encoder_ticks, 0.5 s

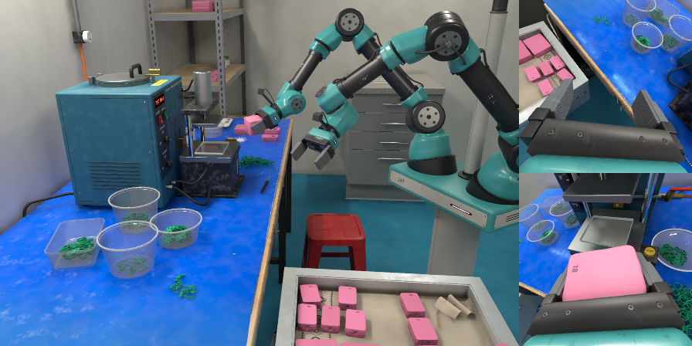R joints 31 25 111 151 28 0, 645 -476 236, 90 -14 -42, -15 -99 0, 81. L joints -34 47 95 85 -49 113, 649 -61 234, 80 18 -57, 22 -98 0, 94. Camera 1346 1050 710, -40 -84 -37, -90 44 -2
2402,2331,3313,3763,2368,2048,81,1660,2577,3130,3019,1493,3333,94

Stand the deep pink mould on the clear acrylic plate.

2369,2449,3126,3771,2301,2066,76,1660,2577,3129,3019,1493,3333,94
